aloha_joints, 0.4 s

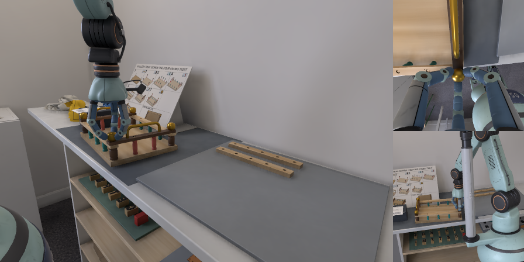R joints -33 13 130 -8 30 168, 286 198 93, 0 1 -100, -62 -79 -1, 22, tips 0 -19 146, 15 10 146, -17 9 147. Torso joints 280. Base. Camera 33 -362 284, 69 66 -30, 70 -71 3
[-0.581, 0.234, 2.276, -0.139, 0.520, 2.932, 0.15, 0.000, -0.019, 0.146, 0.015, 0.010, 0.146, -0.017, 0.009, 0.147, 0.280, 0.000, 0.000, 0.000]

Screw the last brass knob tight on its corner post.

[-0.581, 0.220, 2.273, -0.134, 0.538, 2.726, 0.18, 0.000, -0.023, 0.146, 0.018, 0.011, 0.146, -0.020, 0.010, 0.147, 0.280, 0.000, 0.000, 0.000]
